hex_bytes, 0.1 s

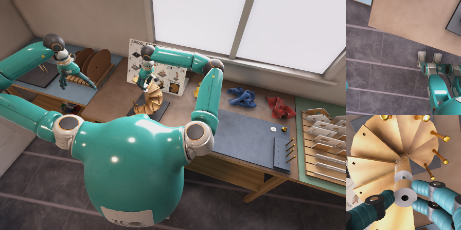R -153 761 743, -19 98 11, -63 -3 -78, 18, tips 0 -18 145, 12 17 146, -12 17 146. L -457 666 640, 0 100 0, 100 0 -6, 126, tips 0 75 145, 12 -74 147, -12 -74 147. Base. Camera 992, 0 82 58, 100 0 0

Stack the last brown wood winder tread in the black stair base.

823800880800800800F98800800800800800800800816807800800800800800800000800800800800800800800800800800800800
